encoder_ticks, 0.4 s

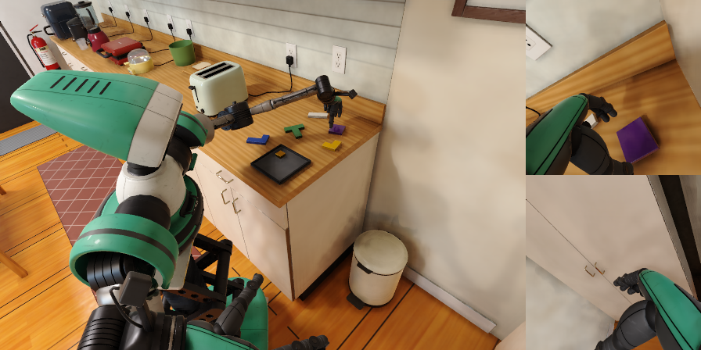R joints 23 44 54 141 -106 104 -88, 361 -349 330, 65 68 -36, 69 -72 -12, 96, tips 15 -12 123, 21 106 124, 4 106 125, -13 107 122, -28 104 102. L joints 64 56 -37 67 31 -86 60, 587 569 54, 1 0 -100, -44 -90 0, 72, tips 15 -3 125, 24 -90 126, 6 -90 125, -10 -40 66, -21 -39 60. Torso joints 250. Base. Camera 380 -525 737, -9 75 -66, 99 2 -11
2314,2546,2663,3657,838,3234,1052,96,15,-12,123,21,106,124,4,106,125,-13,107,122,-28,104,102,2779,2687,1623,2816,2402,1065,2735,72,15,-3,125,24,-90,126,6,-90,125,-10,-40,66,-21,-39,60,250,0,0,2048

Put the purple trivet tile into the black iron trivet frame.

2314,2546,2664,3658,839,3235,1053,96,15,-12,123,21,106,124,4,106,125,-13,107,122,-28,104,102,2764,2653,1613,2783,2381,1098,2754,72,15,-3,125,24,-90,126,7,-90,125,-10,-40,66,-21,-39,60,250,0,0,2048
